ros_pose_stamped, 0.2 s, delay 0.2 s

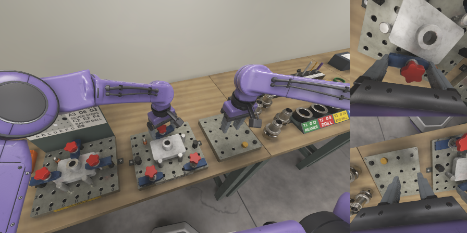R 428 -273 131, 0 0 -100, -14 99 0, 42. L 512 -30 50, 0 0 -100, -43 90 0, 89. Base. Camera 127 -14 588, 64 -11 -76, -17 -99 0
right_pose: {position: {x: 0.4283, y: -0.2727, z: 0.1314}, orientation: {x: -0.068, y: 0.998, z: 0.002, w: 0.002}}
right_gripper: {position: 0.0417}
left_pose: {position: {x: 0.5117, y: -0.0298, z: 0.0503}, orientation: {x: 0.222, y: -0.975, z: -0.001, w: 0.001}}
left_gripper: {position: 0.0894}
base: {forward: 0.0000, left: 0.0000, turn_left: 0.000}

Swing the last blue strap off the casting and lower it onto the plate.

right_pose: {position: {x: 0.4283, y: -0.2726, z: 0.1314}, orientation: {x: -0.068, y: 0.998, z: 0.002, w: 0.002}}
left_pose: {position: {x: 0.5096, y: -0.0318, z: 0.0494}, orientation: {x: 0.066, y: -0.998, z: -0.001, w: 0.001}}
left_gripper: {position: 0.0793}
base: {forward: -0.0001, left: 0.0000, turn_left: 0.000}
